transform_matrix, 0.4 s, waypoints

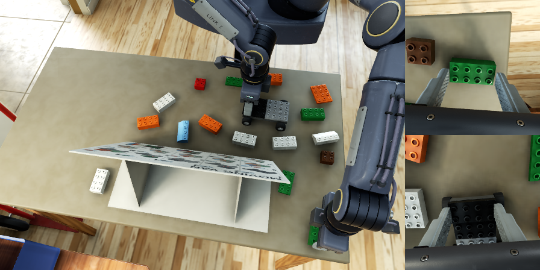R 369 94 57, 0 0 -100, -99 -12 0, 57. L 656 346 39, 0 0 -100, 100 4 0, 62. Base. Camera 853 164 773, -42 -20 -88, -34 94 -5
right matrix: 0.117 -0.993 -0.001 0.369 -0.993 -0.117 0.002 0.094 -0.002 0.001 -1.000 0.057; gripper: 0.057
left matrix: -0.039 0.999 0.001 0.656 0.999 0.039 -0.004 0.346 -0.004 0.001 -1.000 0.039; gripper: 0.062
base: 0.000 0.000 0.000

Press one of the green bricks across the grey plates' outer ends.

right matrix: 0.116 -0.993 0.000 0.367 -0.993 -0.116 0.002 0.096 -0.002 0.000 -1.000 0.051; gripper: 0.046
left matrix: -0.039 0.999 0.002 0.656 0.999 0.039 -0.003 0.346 -0.003 0.002 -1.000 0.031
base: 0.000 0.000 -0.001
